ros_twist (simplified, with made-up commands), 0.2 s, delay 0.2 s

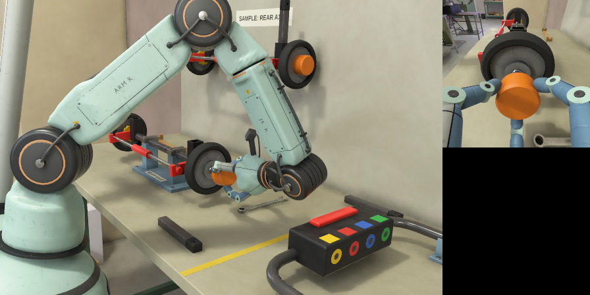R 352 -21 107, -1 97 -25, 88 -11 -47, 48, tips 0 -29 146, 28 17 145, -29 18 146. Base. Camera -219 -780 422, 57 78 -25, 81 -59 2

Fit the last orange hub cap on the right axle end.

twist: {linear: {x: 0.000, y: 0.000, z: 0.000}, angular: {x: 0.00, y: 0.00, z: 0.00}}
gripper: {position: 0.034}
thumb: {thumb_x: 0.000, thumb_y: 0.000, thumb_z: 0.000}
index: {index_x: 0.000, index_y: 0.000, index_z: 0.000}
middle: {middle_x: 0.000, middle_y: 0.000, middle_z: 0.000}
cmd_vel: {linear: {x: 0.000, y: 0.000}, angular: {z: 0.00}}
